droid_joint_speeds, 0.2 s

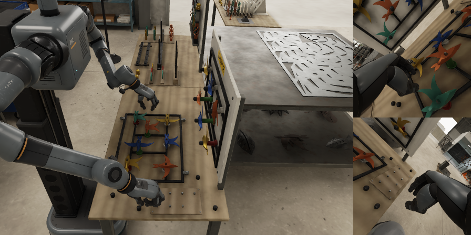R joints -31 90 -17 115 32 -13 47, 421 -441 132, 2 0 -100, 99 17 2, 26, tips 16 25 124, 25 68 125, 6 68 124, -13 40 66. L joints -5 56 -58 129 -18 -63 71, 373 156 99, 6 7 -100, -99 10 -5, 26, tips 16 -26 123, 25 -68 125, 6 -68 124, -13 -40 66. Torso joints 775. Base. Camera 485 -966 913, 3 79 -62, 100 -1 4

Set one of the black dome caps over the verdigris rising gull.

[0.02, -0.02, -0.01, 0.00, -0.01, -0.01, -0.01, 0.72, 0.000, 0.000, 0.000, 0.000, 0.000, 0.000, 0.000, 0.000, 0.000, 0.000, 0.000, 0.000, -0.29, 0.71, 0.38, -0.15, 0.15, 0.93, 0.28, 0.73, 0.000, 0.000, 0.000, 0.000, 0.000, 0.000, 0.000, 0.000, 0.000, 0.000, 0.000, 0.000, 0.005, 0.000, 0.000, 0.00]
